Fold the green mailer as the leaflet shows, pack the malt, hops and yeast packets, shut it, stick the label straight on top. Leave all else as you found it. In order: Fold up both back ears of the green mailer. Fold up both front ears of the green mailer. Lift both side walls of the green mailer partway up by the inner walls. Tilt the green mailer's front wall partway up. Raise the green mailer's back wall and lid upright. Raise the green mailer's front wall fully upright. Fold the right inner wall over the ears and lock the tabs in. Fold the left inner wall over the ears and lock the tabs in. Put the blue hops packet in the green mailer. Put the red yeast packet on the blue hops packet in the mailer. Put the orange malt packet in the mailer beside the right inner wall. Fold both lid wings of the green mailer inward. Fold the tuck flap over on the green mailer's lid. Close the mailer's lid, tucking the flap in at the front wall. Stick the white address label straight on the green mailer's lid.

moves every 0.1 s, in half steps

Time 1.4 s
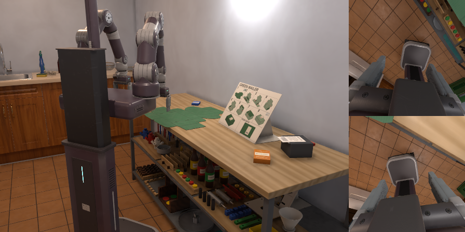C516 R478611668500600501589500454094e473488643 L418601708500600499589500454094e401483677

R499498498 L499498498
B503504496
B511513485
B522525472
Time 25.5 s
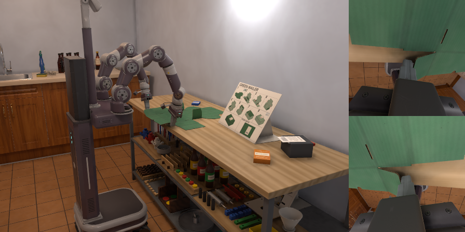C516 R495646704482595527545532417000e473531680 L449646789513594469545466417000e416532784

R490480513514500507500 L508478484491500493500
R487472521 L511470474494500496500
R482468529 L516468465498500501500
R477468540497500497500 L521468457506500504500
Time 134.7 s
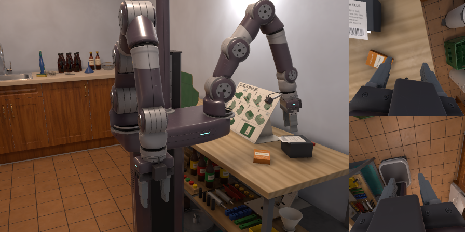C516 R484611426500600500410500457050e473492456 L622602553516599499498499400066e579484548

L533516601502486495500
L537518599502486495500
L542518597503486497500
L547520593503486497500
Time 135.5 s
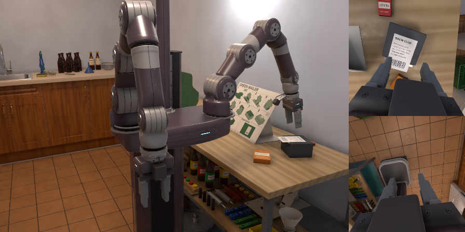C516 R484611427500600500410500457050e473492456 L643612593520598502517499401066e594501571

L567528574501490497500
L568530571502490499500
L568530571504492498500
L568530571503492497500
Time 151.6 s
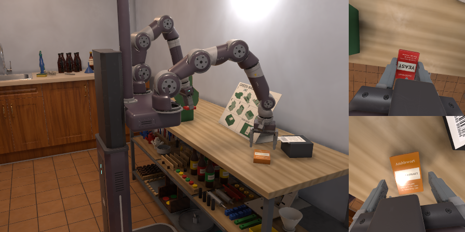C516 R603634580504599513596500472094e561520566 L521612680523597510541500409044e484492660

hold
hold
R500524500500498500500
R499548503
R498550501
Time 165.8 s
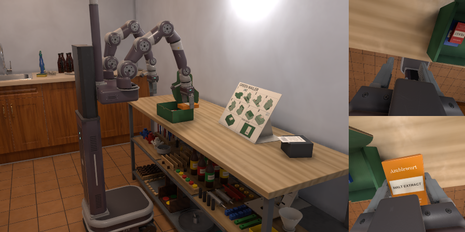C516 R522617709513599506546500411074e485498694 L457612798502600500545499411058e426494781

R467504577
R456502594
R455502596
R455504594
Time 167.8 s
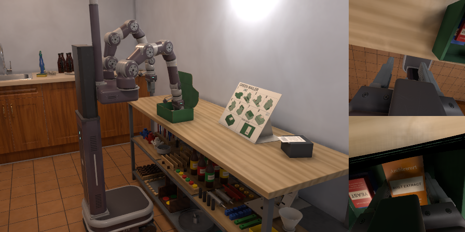C516 R508647749513599507546500411074e483525727 L455612800501600500545500411058e425494782

L497498499
hold
hold
hold
R499498498500500500500
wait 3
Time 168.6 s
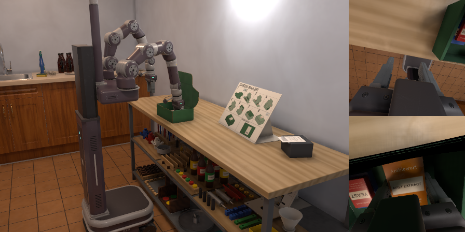C516 R508647749513599507546500411074e483525726 L454612800500600500545500411058e425494782

R497498499500500500510 L510490498501518497487
L521482498502534495500
L523480499504538494500
R498494496 L524478501505540491500
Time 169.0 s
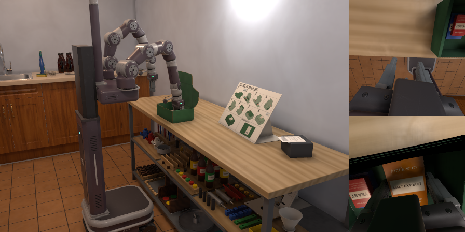C516 R508647749513599507546500411084e483525727 L458609800504600501526500403045e425492781

R496470495 L525478498505540491500
R491442495 L525480498504538494500
R486420493 L523480499503538492500
R483408490498498501500 L523480499503538492500
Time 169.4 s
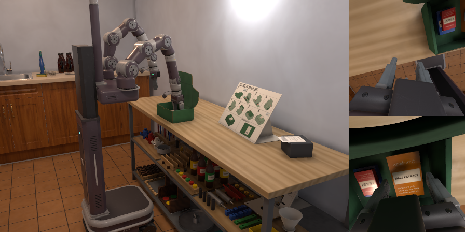C516 R507638748513599507546500411084e479515724 L463606800509600502499502400045e423491779

R487404484497490499500 L523478499503538492500
R496408480499478498461 L523478499503538492500
R511426474498460496500 L523480499504538494500
R523444467500444494500 L525480498506538493500
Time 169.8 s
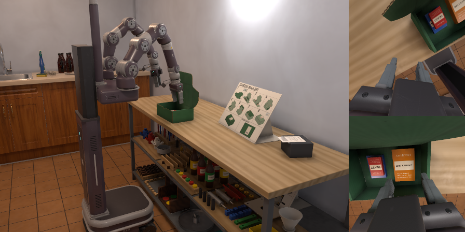C516 R506617744514599508561498421048e473499715 L469601800516599501467506406045e422490778

R529454466501436491500 L525480498505540491500
R529458466501436491500 L523480497503538492500
R529456466500436489500 L523478499503538492500
R529456466500436489500 L523478499503538492500
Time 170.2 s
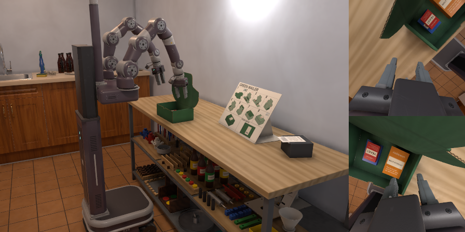C516 R513607736515597516591493458045e473493704 L475596800522598498441511420045e421489778

R529458466500436489500 L523480499503538492500
R529458466500436489500 L524480501505540491500
R529458466501436491500 L529480501505540491500
R532458467501436491500 L534480503503536492500
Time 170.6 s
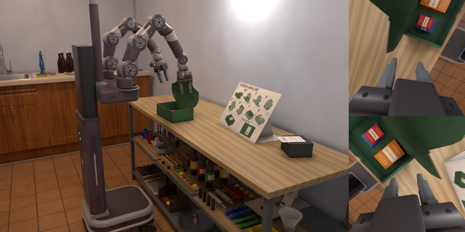C516 R520597729513596524599486506045e472489695 L482592801526596494420518442045e422490779

R539460473500436489500 L540486507502528495500
R547462483500442489500 L545492514501518497500
R560478508500464494500 L549498519
R564494530499486498500 L547500520
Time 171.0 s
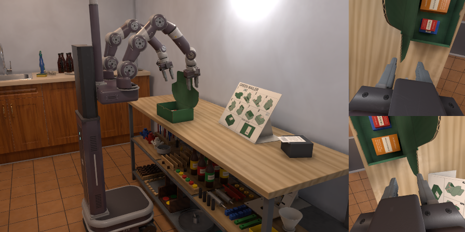C516 R531590726509596528588479544045e476490691 L492590804527596490413520455045e428493782

R543500526 L527500513
L506498504
L496496500501500497500
hold
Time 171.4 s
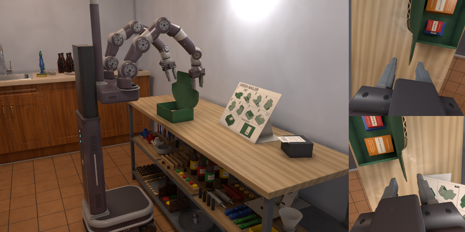C516 R536590729508596528587480545045e479493693 L496591805527596491413520455045e430495783

L497498499
hold
hold
R498500501
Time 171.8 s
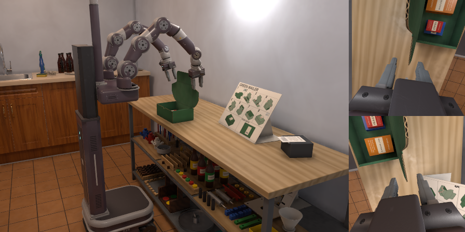C516 R536590729508596528587480545045e480493693 L496591805528596491413521455045e430495783

R498500501 L497498499
hold
hold
R494520502495500509495 L500520496496500510495
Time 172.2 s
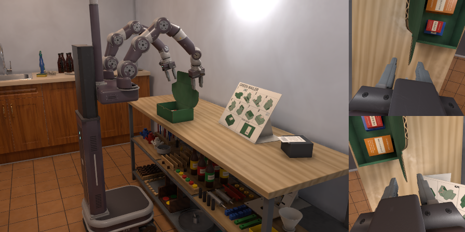C516 R536590730508596528587479545045e480493693 L496591805528596491413521455045e430495783

R492540508489500520500 L502542490489500522500
R496548510488500522500 L504550490488500522500
R495544509489500522460 L505544491489500520460
R493524503495500513500 L499526492495500513500
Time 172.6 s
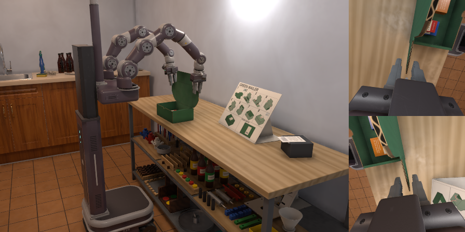C516 R536600732492598519589498546010e488503698 L497601804511598482411502454010e440504787

R495506498
R495500498500500500500 L494500496500500500500
hold
hold
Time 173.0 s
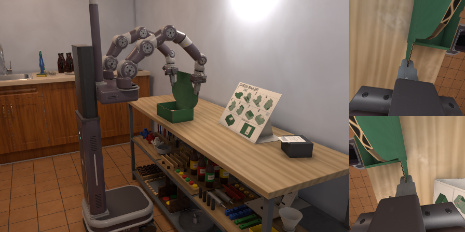C516 R535601731491598519589499546002e489504699 L496601803510598482411500454002e441505787

R497500499500502500500 L499500498500498500500
R490500496500518500500 L493500494499482498500
R482500494500536500500 L486500488499464498500
R478500494500544500500 L483500485499456498500
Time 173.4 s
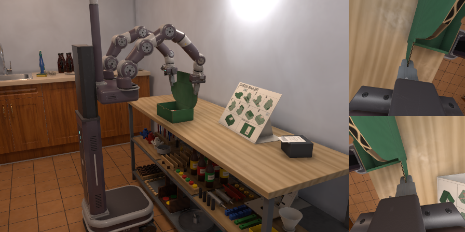C516 R534601731494598520594499533002e487501698 L495601802512598483418500442002e439503786

R476502495498546501500 L484500483499454498500
R475500497499548503500 L486500482500452500500
R476500499499546503500 L488500481498452501500
R477500501499546503500 L489500479498452501500
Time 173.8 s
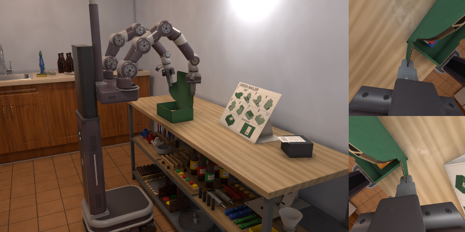C516 R529601730502598521600499497002e482497697 L492601799518598489444500417002e435499783

R475500502498546501500 L489500479500452500500
R474500504498546501500 L491500478499454498500
R477500507501546502500 L493500477499454498500
R478500509501546502500 L495500478498454501500
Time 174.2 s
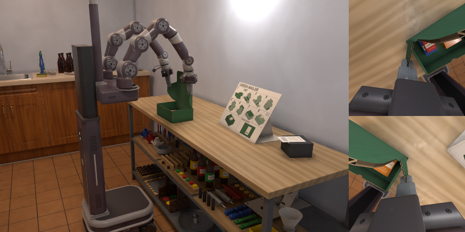C516 R524601731509598520592499461002e477494698 L490602795521598496478501403002e433496778

R479500511499546503500 L497500477498454501500
R479500513499546503500 L499500477498454501500
R479500513500546500500 L501500476499454498500
R480500515501546502500 L503500477499454498500
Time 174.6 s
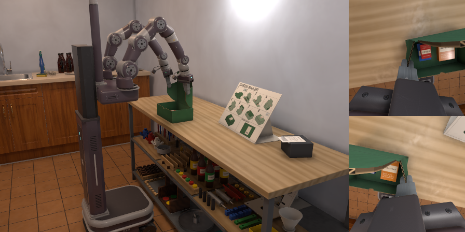C516 R520601734516598515572499431002e473492701 L490602790521598504514501401002e433494773

R483500516501544502500 L504500479497454499500
R486500519499544503500 L506498478497454499500
R488500518501542502540 L507498480497456499540
R490500513500526500540 L505500487499474498540
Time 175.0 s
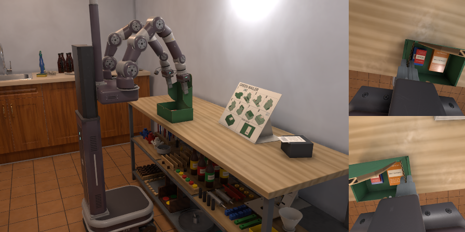C516 R518601737520598509544500410004e471492705 L491602786519598510548500412019e434494769

R495500504500508500540 L502498495500492500540
R497498499501500502540 L499496498500500500540
R497498499501500502540 L497498497499500498534
R497498499500500500521
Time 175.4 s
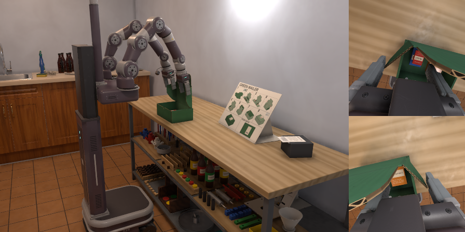C516 R517601738519598509541500409084e470492705 L491602785518598511551500414094e434494769

hold
hold
R499498498 L498498501
R505496491 L498496510
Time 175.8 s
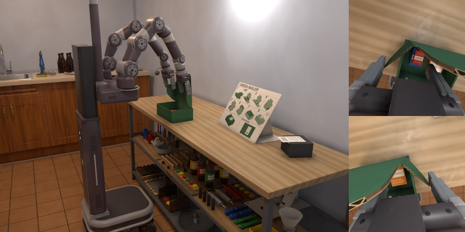C516 R518601737519598508541500409094e470492705 L491602785519598511551500414094e434494769

R512490486 L496490517
R510470487 L495470515
R506450489500498500500 L495448513500504500500
R509444485502482499500 L491444519501518497500
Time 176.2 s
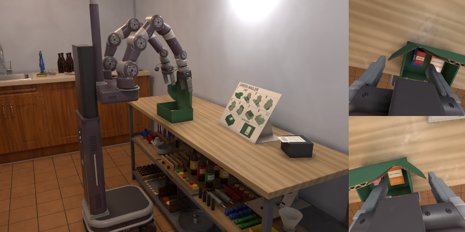C516 R520594735519598509544500410094e469489702 L491594789520598510548499412094e430491770

R514454481505464496488 L490456524500536496488
R521474476507452495500 L493474531500548496500
R524490475507444495491 L493490535501556493482
R527496476507442495500 L493496535502558490500
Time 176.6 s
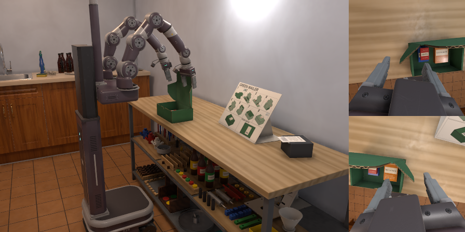C516 R525589730517596521574502433074e469486695 L489589796527596501512498401074e425488774

R524496475507440495482 L492496534502560490482
R522498476508440492500 L494498533501560493500
R522502480508440492500 L496502532501560493500
R524508486506440493500 L501508530502560490500
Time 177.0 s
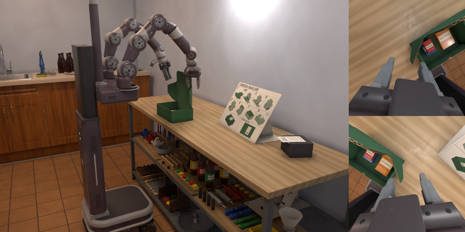C516 R531589725509594532596501472056e475489690 L489589803531594488467499406056e424491781

R527512491506442493500 L507514527502558490500
R527520497508442494500 L513520525502558490500
R528526504508442494500 L519526520501560491500
R527530508508440492500 L524532516501560491500
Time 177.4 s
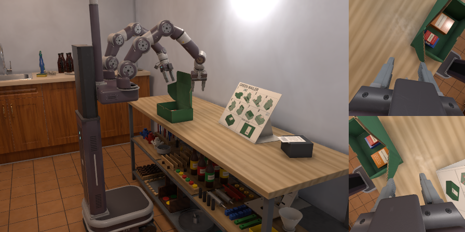C516 R537594725496592539598497517056e485497689 L493595809529592474428503430056e430499790

R524534512508444492500 L523534514502556490500
R509536516505458496500 L517536499501542493500
R492532518503474497500 L510534483500526496500
R489518511503488497500 L502518484
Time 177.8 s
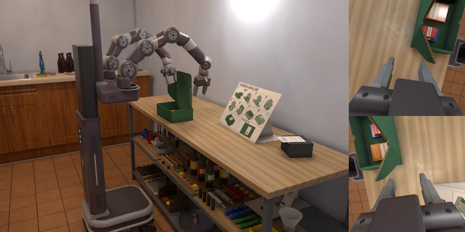C516 R539601728488591539590493543056e493506691 L496602808525591467412506452056e437508795

L498502494501502497500
hold
hold
R488500498500502500500 L497500488500502500500
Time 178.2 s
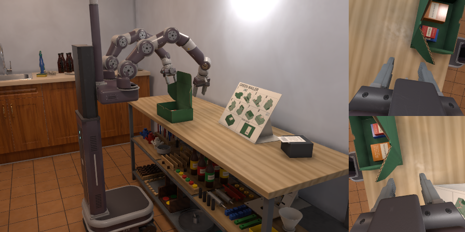C516 R538602729488591540589492544056e493507691 L496603807525591467412507453056e437508795

R477500497500504500500 L495500476500504500500
R470498500 L494498470497504499500
R470498506503502501500 L495498467495502498500
R470498517506500504500 L499496466492500497500
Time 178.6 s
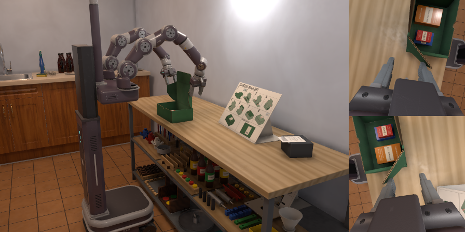C516 R532602729488590541590493542056e490504691 L496603801525590464411507455056e436507792

R469498524509500505500 L502496462490500496500
R468494528511500506500 L503496460489500494500
R467492531511500506500 L502494458489500494500
R470492532511500506500 L505492459490500496500
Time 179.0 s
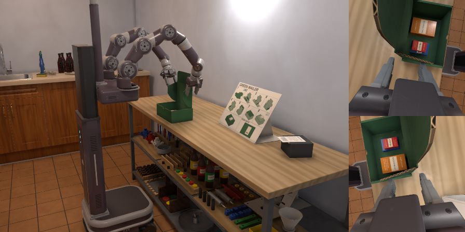C516 R526602736484586548591493542056e488503692 L497602792529586457411507455056e436506790

R470492532513500505500 L510492461490500496500
R479494533510500504500 L513494469490500496500
R489496531509500505486 L514496477492500497486
R495498524 L514498486
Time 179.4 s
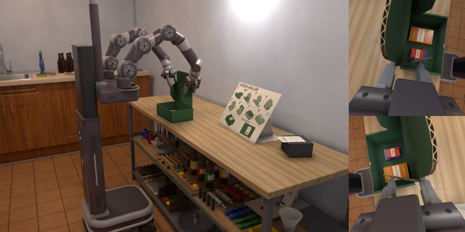C516 R524600741482582554591493540043e488503694 L499601788531582453412506453043e437506789

R495500519503496501469 L514500486497502499475
R495500519 L513502484
R496502521501496502490 L513502484500504500477
R498502522501496502490 L515502485
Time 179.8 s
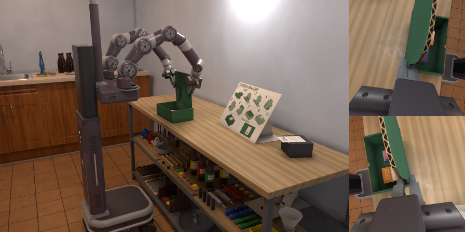C516 R526600742482582554591493541015e489504694 L501600789531582452412506453005e438507790

R497502523500496500492 L517504484
R491502521500498500492
hold
L507502480499500498500
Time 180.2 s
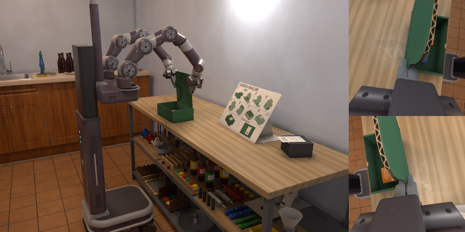C516 R527600743482582554591493541007e489505694 L502601790531582452411506454004e439508790

hold
L509502479
R485502517501498502503 L509502479500500500510
R485502515 L507502480500500500506
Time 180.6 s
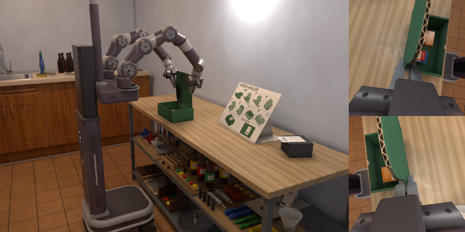C516 R527600743482582555591493541011e490505694 L502601790531582452411506454014e439508790

R484500513500498500523 L502502480499500498510
R486500512
R488498507498498501516 L500500485500502500515
R497492488493496499500 L498500490501502502500
